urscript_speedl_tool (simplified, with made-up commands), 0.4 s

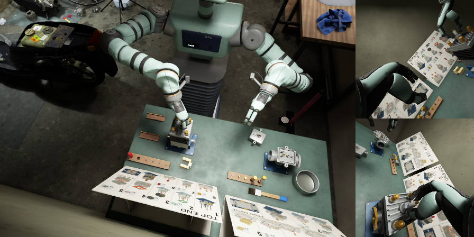R 8 748 376, -1 100 0, 41 1 -91, 19, tips 12 24 104, 20 55 105, 5 55 105. L 263 727 373, -23 90 -37, 46 43 78, 37, tips 12 -14 105, 17 -64 105, 4 -64 106. Base. Camera 969, -1 89 46, 100 1 0

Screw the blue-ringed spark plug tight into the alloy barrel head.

right: speedl(in_tool([-0.002, 0.000, -0.002, -0.01, 0.00, -2.07]), a=5)
right: rq_move(229)
right: set_thumb([-0.001, 0.006, 0.001])
right: set_index([0.000, -0.015, 0.001])
right: set_middle([0.000, -0.010, 0.001])
left: speedl(in_tool([0.000, -0.001, 0.001, 0.00, 0.00, 0.00]), a=5)
left: rq_move(138)
left: set_thumb([0.000, 0.000, 0.000])
left: set_index([0.000, 0.000, 0.000])
left: set_middle([0.000, 0.000, 0.000])
set_base([0.000, 0.000, 0.000])
